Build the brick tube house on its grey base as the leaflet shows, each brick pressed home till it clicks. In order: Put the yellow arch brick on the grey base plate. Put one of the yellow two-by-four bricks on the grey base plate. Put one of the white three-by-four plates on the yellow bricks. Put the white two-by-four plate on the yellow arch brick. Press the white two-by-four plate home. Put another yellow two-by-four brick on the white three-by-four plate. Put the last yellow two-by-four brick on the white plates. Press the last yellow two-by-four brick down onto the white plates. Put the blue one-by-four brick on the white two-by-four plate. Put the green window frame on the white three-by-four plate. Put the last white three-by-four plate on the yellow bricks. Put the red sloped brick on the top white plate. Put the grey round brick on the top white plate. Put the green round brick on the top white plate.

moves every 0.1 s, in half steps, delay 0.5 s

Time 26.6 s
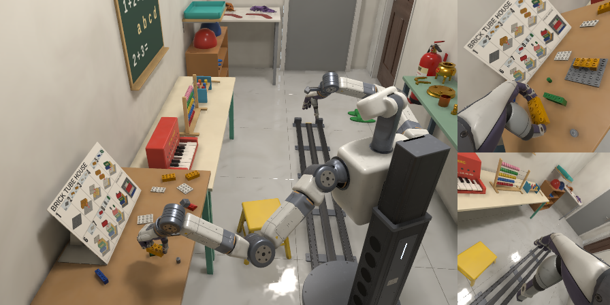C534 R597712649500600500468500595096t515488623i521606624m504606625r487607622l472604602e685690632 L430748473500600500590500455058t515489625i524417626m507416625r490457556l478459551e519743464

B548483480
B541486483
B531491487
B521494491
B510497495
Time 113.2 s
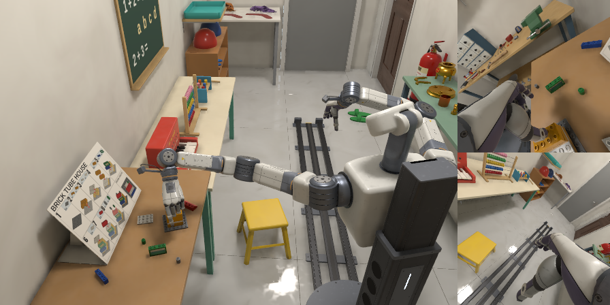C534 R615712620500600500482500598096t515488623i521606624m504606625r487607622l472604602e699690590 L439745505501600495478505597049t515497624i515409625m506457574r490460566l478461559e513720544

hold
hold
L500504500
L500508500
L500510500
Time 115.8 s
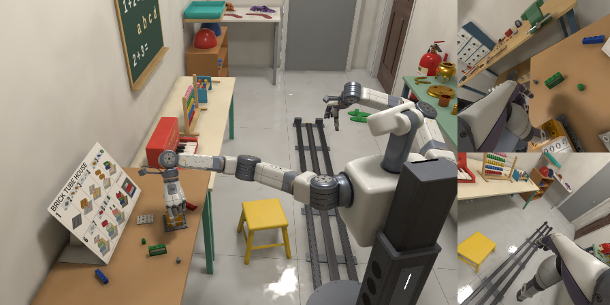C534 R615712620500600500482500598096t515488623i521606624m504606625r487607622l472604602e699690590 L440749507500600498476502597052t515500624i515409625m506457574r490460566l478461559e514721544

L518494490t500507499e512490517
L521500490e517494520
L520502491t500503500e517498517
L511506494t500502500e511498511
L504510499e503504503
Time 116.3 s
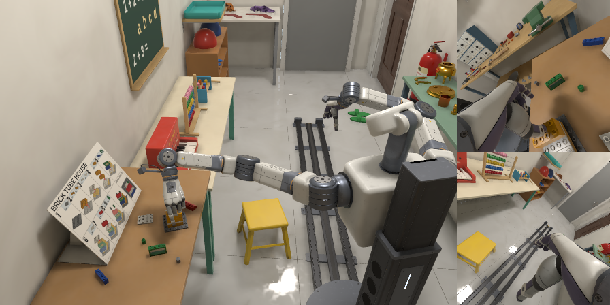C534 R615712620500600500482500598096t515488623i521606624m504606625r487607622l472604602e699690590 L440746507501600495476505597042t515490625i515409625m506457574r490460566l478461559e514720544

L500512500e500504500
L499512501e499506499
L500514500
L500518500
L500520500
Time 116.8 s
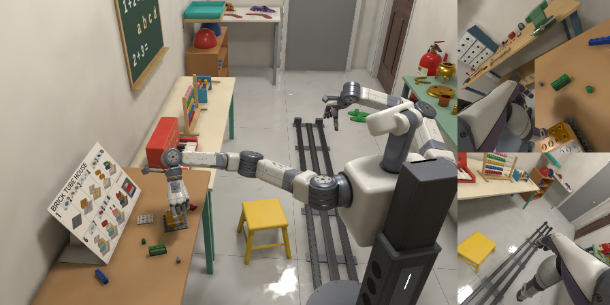C534 R615712620500600500482500598096t515488623i521606624m504606625r487607622l472604602e699690590 L444746505501600495476505597050t515497624i515409625m506457574r490460566l478461559e517718548

L500526500
Lt500498501
L497524503
Lt500496501
Lt501496501
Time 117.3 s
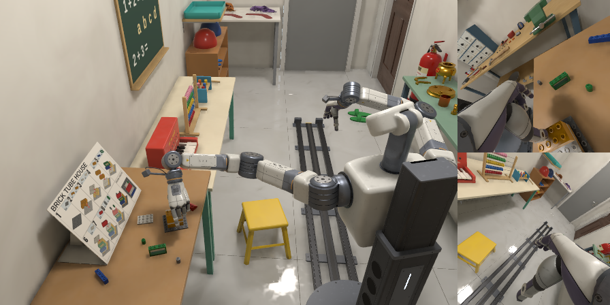C534 R615712620500600500482500598096t515488623i521606624m504606625r487607622l472604602e699690590 L444749504501600495476505597051t515499624i515409625m506457574r490460566l478461559e518720548

hold
hold
L497516503t501496501
L497510503
L497504503
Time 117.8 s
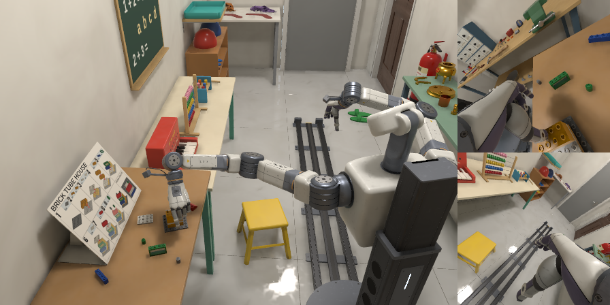C534 R616712620500600500482500598096t515488623i521606624m504606625r487607622l472604602e699690590 L444749504500600497476503597052t514499624i515409625m506457574r490460566l478461559e518720548

L499498501t501499500i500506500
L500484500t501501500i500512500
L497470497t500502500i500512500
L484456485500508503500i500512500
L468452467503516506500i500508500
L448474447503528508500t501490500i501507499m500500499r500500499e477476481
L434502433503534511500t500497500i500504500m500499500r500500501
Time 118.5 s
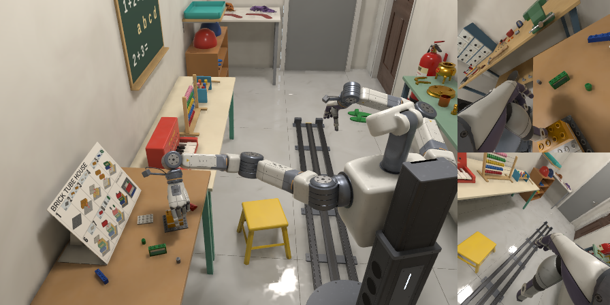C534 R615712620500600500482500598096t515488623i521606624m504606625r487607622l472604602e699690590 L444749505501600496476504597049t515497625i515411625m506457574r490460566l478461559e517720548

L427516426506538514500t500490499i500504500r500500501
L425518425506540514500t500490499m500500501
L424518423506540514500t500489500
L425518425504540515500t500488500
L425520422504540515500t501491499i501510498m500500499r500500499
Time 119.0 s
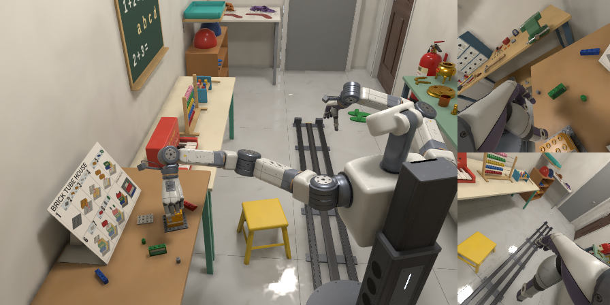C534 R615712620500600500482500598096t515488623i521606624m504606625r487607622l472604602e699690590 L438740498497600497487503599040t515497625i515428625m506457574r490460566l478461559e514715545

L422520422506540514500t502480495i503522493m500500497r500500497l501500498e461480434
L424518423507538515500t500498500i500501500m500499500r500499500l501500500
L424518423507538515500t500491499i500502500m500500499r500499499l500500499
L424518423504540515500t499507503i498486504m500500502r500500501l500500501
L425522425506540514500
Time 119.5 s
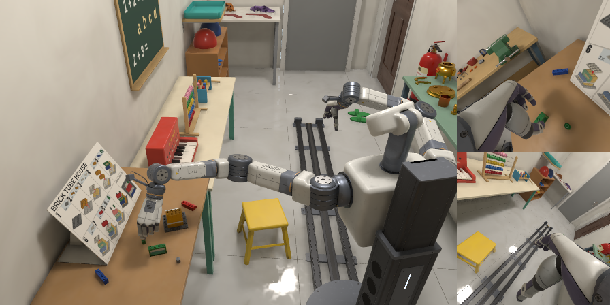C534 R615712620500600500482500598096t515488623i521606624m504606625r487607622l472604602e699690590 L418744479487599505522498598023t515481624i516431625m506457574r490460566l478461559e505714534

L437532436506532514500t499506501
L450540448506524511500i499497500
L470538474502516507500
L486532489
L497524500
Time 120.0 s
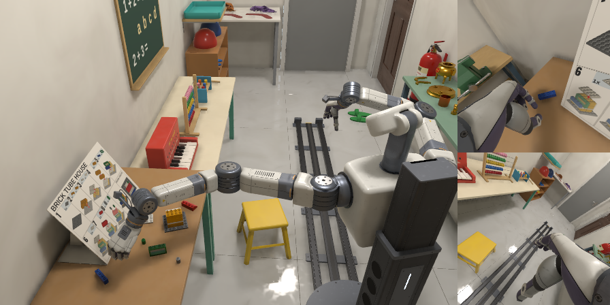C534 R615712620500600500482500598096t515488623i521606624m504606625r487607622l472604602e699690590 L398748460479596516555498584006t516469623i516440624m506456573r490460565l479461558e494709512

L500514500501500501500
hold
L500502500
hold
hold
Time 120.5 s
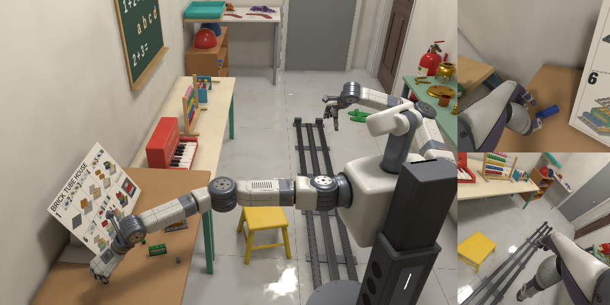C534 R615712620500600500482500598096t515488623i521606624m504606625r487607622l472604602e699690590 L387757449476594523570500572016t515475624i515431625m506456575r490460566l479461559e490709491

hold
hold
L500516500
L501530501
L500536500
L500532500
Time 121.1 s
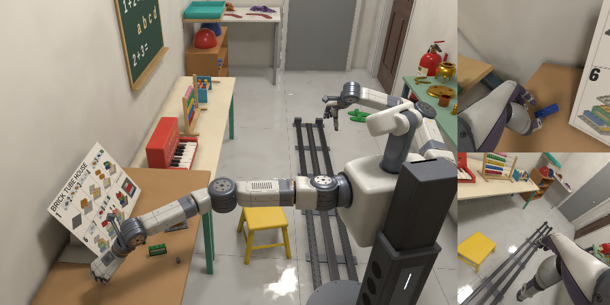C534 R615712620500600500482500598096t515488623i521606624m504606625r487607622l472604602e699690590 L387759449476594524570500572016t515475624i515431625m506456575r490460566l479461559e490710491

L500520500
hold
hold
Lt500495500i500505500
hold
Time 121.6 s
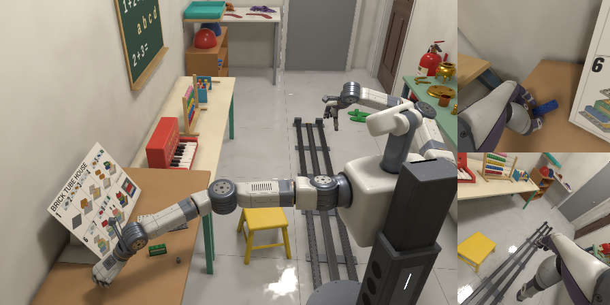C534 R615712620500600500482500598096t515488623i521606624m504606625r487607622l472604602e699690590 L387765449476594524570500572016t515475624i515431625m506456575r490460566l479461559e490711490

Lt500495500i500505500
Lt500496500i500505500
Lt500496500i501505500
Lt500496500i501506500
Lt500498500
Lt500493498i501508497m500500499
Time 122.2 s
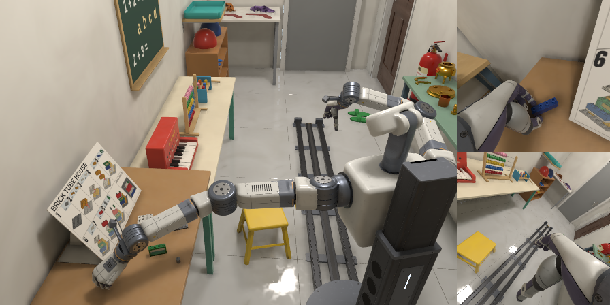C534 R615712620500600500482500598096t515488623i521606624m504606625r487607622l472604602e699690590 L387766450476594524570500572011t515471624i515435626m506456574r490460566l479461559e490712490

Lt501485495i502515494m500500497r500500497l500500498
Lt502479492i503520491
L500498500m500500497r500500497l501500497
L500488500t503479492i504520492m500500497r500500497
L500480500m500500497l501499498
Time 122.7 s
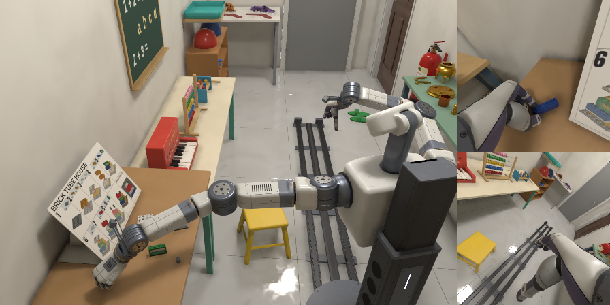C534 R615712620500600500482500598096t515488623i521606624m504606625r487607622l472604602e699690590 L387766450476594524570500572005t515468625i516440626m506456574r490460566l479461559e490712490

L500474500m500500497r500500497l500499498
L500476500
L500484500i499521491m500500497r500499497l500500498
hold
Lt506480493m500500497r500499498l500499498
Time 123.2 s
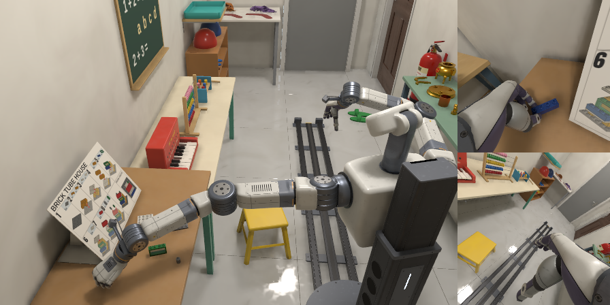C534 R615712620500600500482500598096t515488623i521606624m504606625r487607622l472604602e699690590 L387766450475594524570500572002t515466624i516442625m506456570r490460562l479461556e490712490

hold
L503500500m500499498r500499499
L513500501501498501500e502488524
L527500504506494503500e504484545
L550500506511492505500t501480492m500500499r499499499l500500499
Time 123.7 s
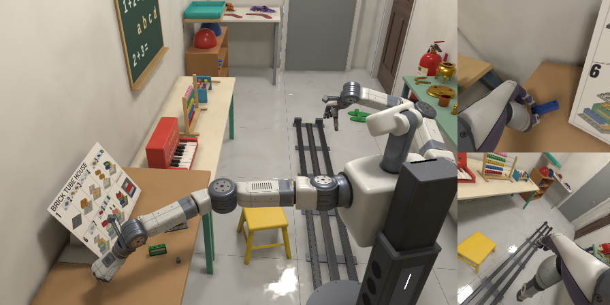C534 R615712620500600500482500598096t515488623i521606624m504606625r487607622l472604602e699690590 L387761450476594524570500572002t514466624i516441625m506456566r490459558l479460553e490710491

L569500509514490508500
L584500511516488510500
L591502513517486511500
L579510510516488510500
L562518508513492507500
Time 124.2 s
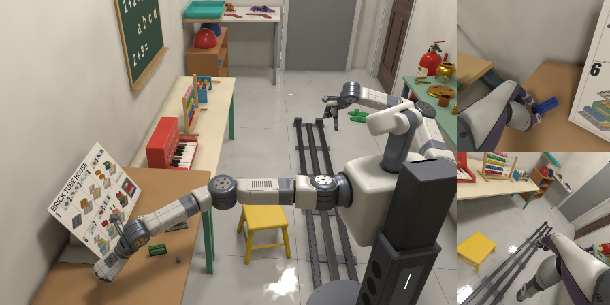C534 R615712620500600500482500598096t515488623i521606624m504606625r487607622l472604602e699690590 L389761450474593525568499573003t517466624i516441625m506455564r490458557l478459552e491709496

L534524505
L514524503503498500500
L503518500
L501512499
L499506499
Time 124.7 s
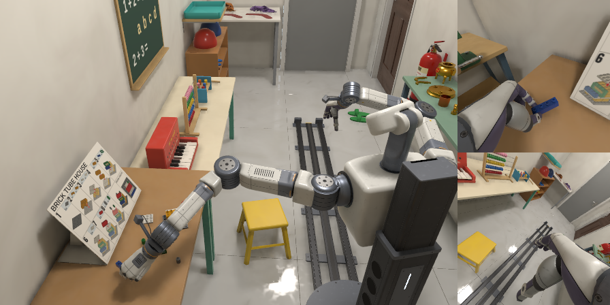C534 R615712620500600500482500598096t515488623i521606624m504606625r487607622l472604602e699690590 L409761453462586534561495579003t516466624i516441625m506455563r490458556l478459551e495703516

hold
hold
hold
hold
Lt501490497i502511496
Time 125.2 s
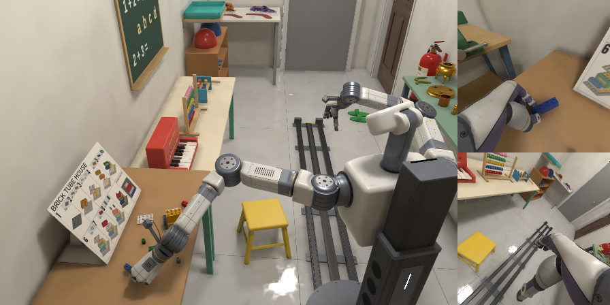C534 R615712620500600500482500598096t515488623i521606624m504606625r487607622l472604602e699690590 L414766454461584536559493580003t516466624i516441625m506455563r490458556l478459551e496703518

Lt500499500i500501500
Lt500502500i500498500
Lt500504500i499496500
Lt499508500i499491500m500500502r500501502l500501501
Lt499508500m500503504r501503503l501503503
Lt499504500m500500505r500501506l501502505
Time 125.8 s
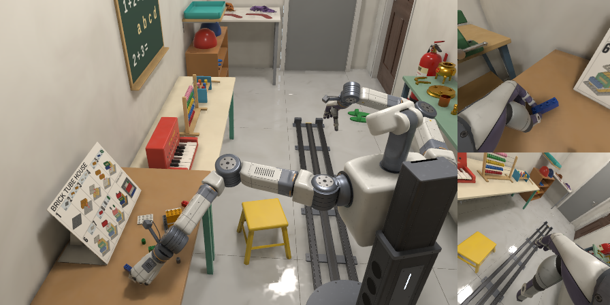C534 R615712620500600500482500598096t515488623i521606624m504606625r487607622l472604602e699690590 L414766454461584536559493580003t516466624i516441625m506455563r490458556l478459551e496703518

Lm500500504r500501504
Lm500498505r500500503
Lm500500506r500500502l500500502
Lr500500502
Lr500500502l500500502
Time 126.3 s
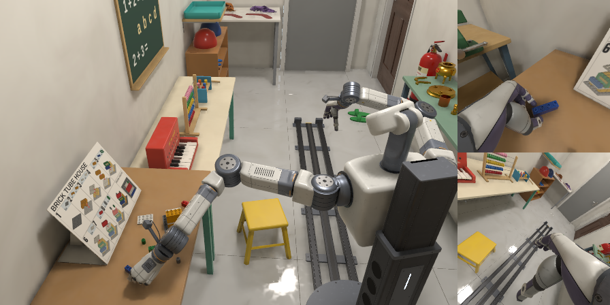C534 R615712620500600500482500598096t515488623i521606624m504606625r487607622l472604602e699690590 L414766454461584536559493580015t516474624i515432626m506456565r490459558l478460552e496703518

L500498500m500500501r500500502l501500502
Lr500500502
L500490500
L500476500r500500501l500500501
L499464501497510500500t500511500i500489499
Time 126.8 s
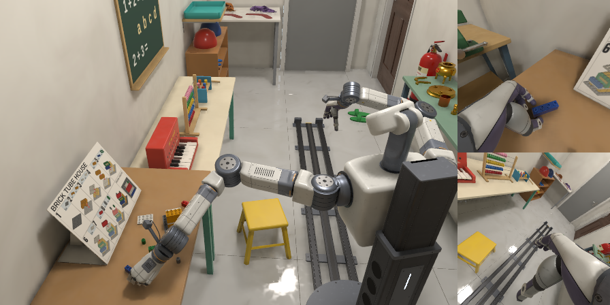C534 R615712620500600500482500598096t515488623i521606624m504606625r487607622l472604602e699690590 L414766454461584536559493580017t515475624i515430626m506456573r490460563l478461557e496703518

L497458503489528500500t500522500i500478499
L494466503483544500500t500520500i500481500
L493482504480552500500
L493494504479556502500
L492496506479558502500
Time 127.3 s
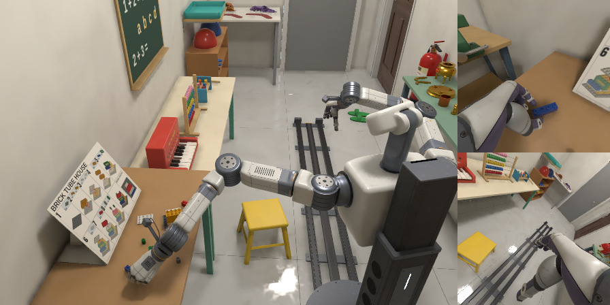C534 R615712620500600500482500598096t515488623i521606624m504606625r487607622l472604602e699690590 L413763454461584537560493580018t515476624i515430626m507456574r490460566l479461559e496703518

L492494506479556502500
L493496507479556502500
L493496507479558502500
L493496507480558500500
L493496507480556500500
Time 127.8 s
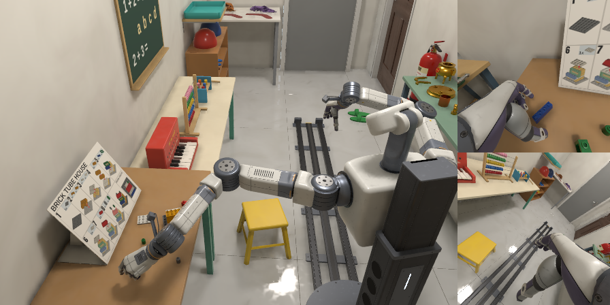C534 R615712620500600500482500598096t515488623i521606624m504606625r487607622l472604602e699690590 L413757455476590535587504548050t515498624i515409626m506456574r490460566l479461560e494704513

L494498509479556502500
L494498509479556502500
L496496507479556502500
L496498507480554500500
L496498507480554500500
